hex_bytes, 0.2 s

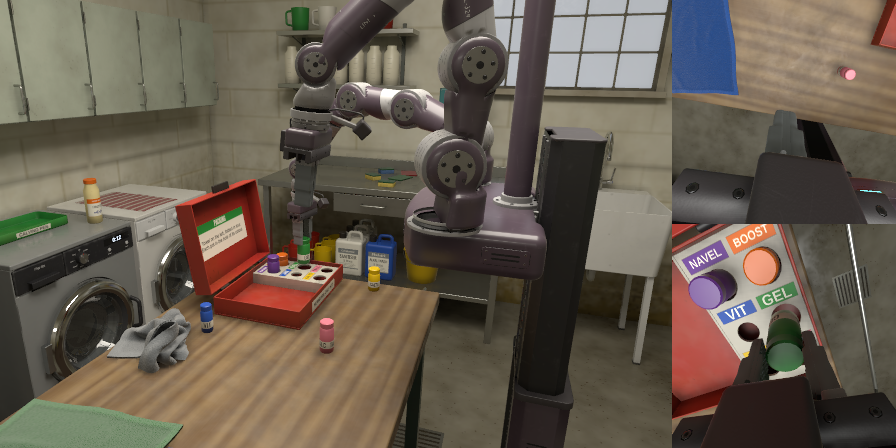R -98 487 1443, -1 100 1, 51 0 86, 37. L -54 205 825, -10 99 2, 32 1 95, 0. Base. Camera 623, 0 29 96, 100 -1 0

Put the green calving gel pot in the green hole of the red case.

80380982E800800800A81800800800800800800FEC800800800
